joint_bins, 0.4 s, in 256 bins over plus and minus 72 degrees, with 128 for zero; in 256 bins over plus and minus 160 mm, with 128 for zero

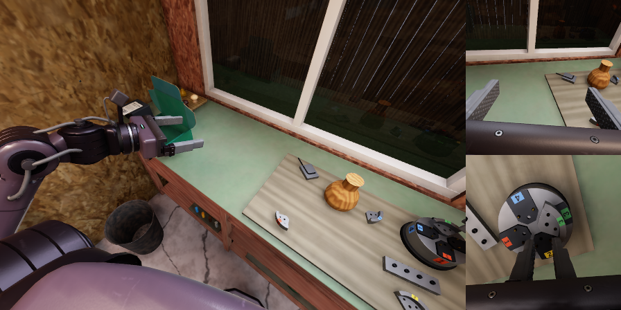R joints 114 53 -134 63 -75 23 -140, 537 -494 150, -1 -1 -100, 85 -52 -1, 21. L joints -34 44 61 144 -59 9 -100, 421 270 337, 79 -53 -31, -55 -84 3, 110. Torso joints 768. Base. Camera 128 29 638, 63 25 -74, 37 -93 0

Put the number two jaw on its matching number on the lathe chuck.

128 129 128 128 128 128 127 49 128 128 128 129 128 127 129 255 128 123 113 129
